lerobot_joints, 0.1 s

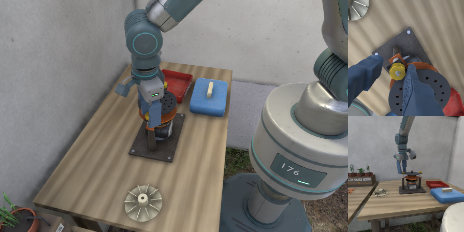R joints 53 27 105 -9 47 165, 334 -444 168, -7 -10 -99, -52 -85 12, 38. Torso joints 163. Base. Camera 711 -124 620, -61 -38 -69, -52 85 0
{"j1.pos": 52.6, "j2.pos": 26.8, "j3.pos": 104.5, "j4.pos": -9.0, "j5.pos": 46.8, "j6.pos": 164.9, "grip.pos": 42, "t1.pos": 162.9, "forward.pos": 0.0, "left.pos": 0.0, "turn_left.pos": 0.0}

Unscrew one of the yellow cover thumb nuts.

{"j1.pos": 52.8, "j2.pos": 26.8, "j3.pos": 104.4, "j4.pos": -8.4, "j5.pos": 47.3, "j6.pos": 164.2, "grip.pos": 0, "t1.pos": 162.9, "forward.pos": 0.0, "left.pos": -0.1, "turn_left.pos": 0.0}
